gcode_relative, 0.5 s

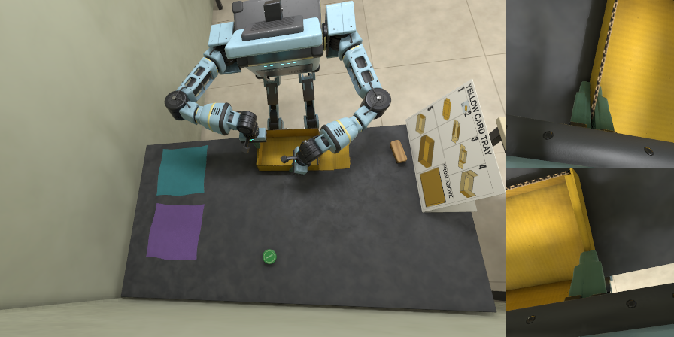R 457 -134 878, 0 2 -100, -4 -100 -2, 0. L 559 14 822, -1 -42 -91, -100 5 -1, 2. Base. Camera 1021 102 2036, -36 -20 -91, -2 98 -21

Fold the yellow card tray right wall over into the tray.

T1 G91 G1 X0.0 Y0.0 Z0.6
T2 G91 G1 X0.1 Y-0.1 Z2.8 A0.0 B0.0 C0.0 S0.0
